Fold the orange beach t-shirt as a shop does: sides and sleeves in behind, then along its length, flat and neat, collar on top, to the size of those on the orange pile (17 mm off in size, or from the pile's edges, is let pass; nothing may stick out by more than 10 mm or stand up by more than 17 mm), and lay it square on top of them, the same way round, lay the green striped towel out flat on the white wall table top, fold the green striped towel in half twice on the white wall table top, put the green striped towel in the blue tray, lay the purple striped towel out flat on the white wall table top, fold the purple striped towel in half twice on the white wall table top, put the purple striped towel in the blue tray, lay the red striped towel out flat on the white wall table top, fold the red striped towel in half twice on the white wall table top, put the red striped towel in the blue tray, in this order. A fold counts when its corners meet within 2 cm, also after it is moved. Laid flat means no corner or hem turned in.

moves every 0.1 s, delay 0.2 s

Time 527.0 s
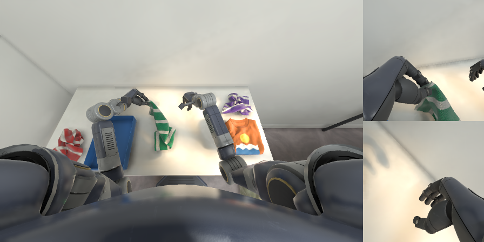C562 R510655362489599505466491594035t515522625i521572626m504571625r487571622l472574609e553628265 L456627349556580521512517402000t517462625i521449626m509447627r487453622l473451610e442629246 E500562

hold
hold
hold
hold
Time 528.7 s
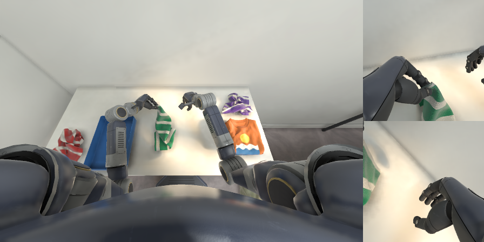C562 R510655362489599505466491594035t515522625i521572626m504571625r487571622l472574609e553628265 L465644352557581515509512401000t517462625i521449626m509447627r487453622l473451610e445629244 E500562

L502514472497502500500
L502513469497502500500e542490492
L502512468497503500500e537489493
L501512468496503501500
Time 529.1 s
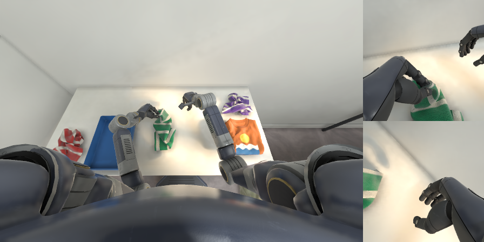C562 R510655362489599505466491594035t515522625i521572626m504571625r487571622l472574609e553628265 L466652341557581511506508401000t517462625i521449626m509447627r487453622l473451610e465627239 E500562

L500512470496503501500
L500512470496503500500
L500511470496503500500
L500511470495503500500
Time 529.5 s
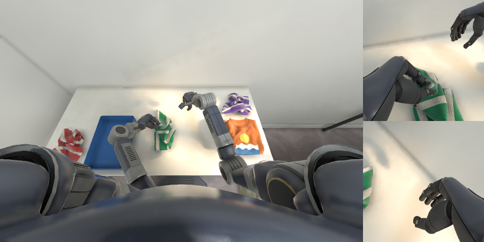C562 R509655362489599505466491594035t515522625i521572626m504571625r487571622l472574609e553628266 L467657328557582504503504400000t517462625i521449626m509447627r487453622l473451610e479622236 E500562

L500510471495504500500e511493497
L500509473495504500500
L499508476496503500500
L500506481497502500500
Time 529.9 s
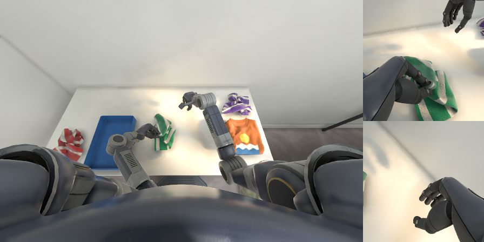C562 R509655362489599505466491594035t515522625i521572626m504571625r487571622l472574609e553628266 L467662315557582496498497400000t517462625i521449626m509447627r487453622l473451610e485618233 E500562

L500504486497502500500
L500502492
hold
hold
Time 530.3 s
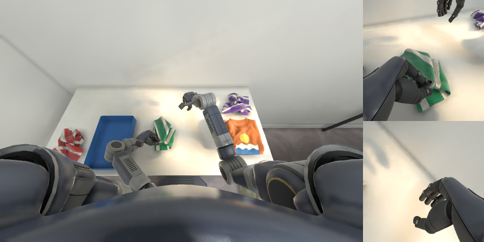C562 R509655362489599505466491594035t515522625i521572626m504571625r487571622l472574609e553628266 L467665306557582491495492400000t517462625i521449626m509447627r487453622l473451610e488617232 E500562

L500500499
hold
Rt500499500m500501500r500501500l500501500
R497499498500498500500
R493500497500494500500r500501500
R489501496499491499500
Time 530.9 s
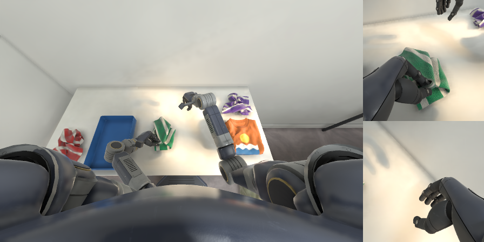C562 R509655362489599505466491594035t515522625i521572626m504572625r487572622l472574609e553628266 L467666306557582490494492401000t517462625i521449626m509447627r487453622l473451610e488617231 E500562

R487501495499488498500
R484501493499486498500
R482502493500485499500
R481502493500484499500
